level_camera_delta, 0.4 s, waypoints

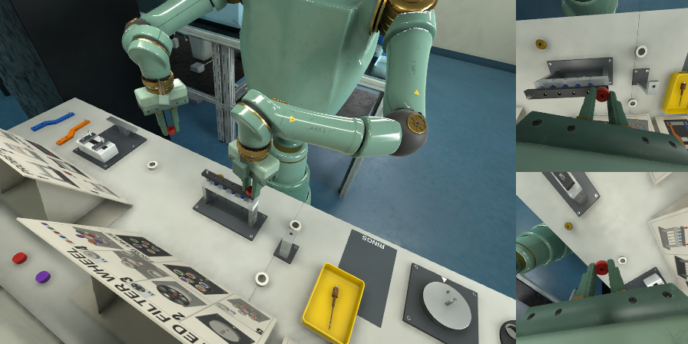R -212 450 573, 0 100 1, -82 1 -57, 21. L 9 489 404, -1 100 -1, 70 0 -72, 21. Base. Camera 642, 4 73 69, 100 -5 0

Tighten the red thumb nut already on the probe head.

R500500500500500500479 L500500502499601500479 B500500500
